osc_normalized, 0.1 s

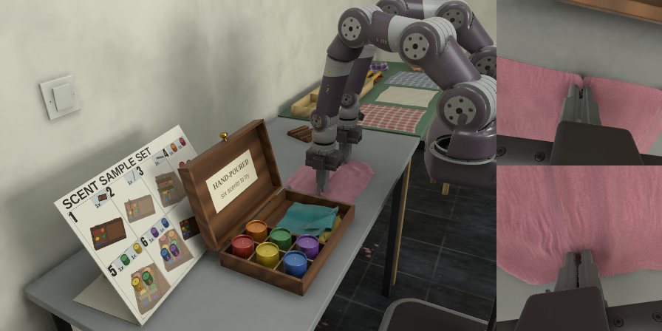R 426 -122 16, 1 2 -100, 100 0 1, 7. L 422 90 18, 0 1 -100, 100 0 0, 2. Base. Camera 21 1119 650, 49 -75 -45, -85 -52 -6

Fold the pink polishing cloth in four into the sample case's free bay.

[-0.007, -0.001, 0.039, 0.001, 0.000, -0.007, 0.91, -0.001, -0.003, 0.037, -0.001, -0.001, -0.007, 0.96, 0.000, 0.000, 0.000]
